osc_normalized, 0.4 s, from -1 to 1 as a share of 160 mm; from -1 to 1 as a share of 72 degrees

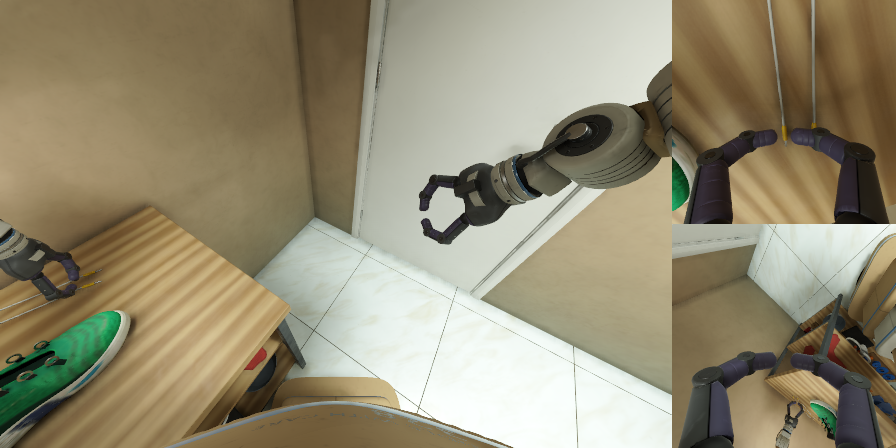R 401 -163 210, 39 42 -82, -90 0 -43, 14, tips 0 -16 130, 0 15 131. L 355 622 23, 0 0 -100, 86 50 0, 13, tips 0 15 130, 0 -15 130. Base. Head 0 48. Camera 104 1 520, 67 0 -74, 0 -100 0

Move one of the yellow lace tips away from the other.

[0.000, 0.000, 0.000, 0.000, 0.000, 0.000, 0.77, 0.000, 0.000, 0.000, 0.000, 0.000, 0.000, 0.013, -0.030, -0.052, -0.001, 0.002, 0.026, 0.78, 0.000, 0.000, 0.000, 0.000, 0.000, 0.000, 0.000, 0.000, 0.000, 0.000, 0.000]
